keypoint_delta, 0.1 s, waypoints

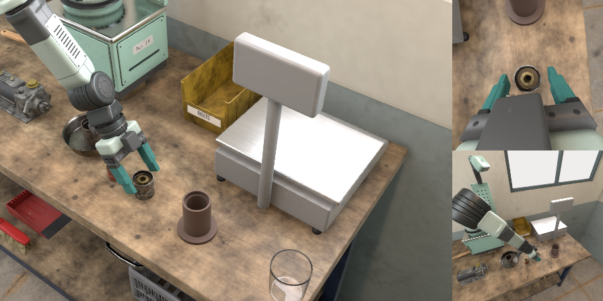R -167 883 828, 42 87 -27, -54 0 -84, 72. Camera 1835, 2 69 72, 100 -3 0

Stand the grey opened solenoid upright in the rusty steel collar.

R505512498498501495504500502
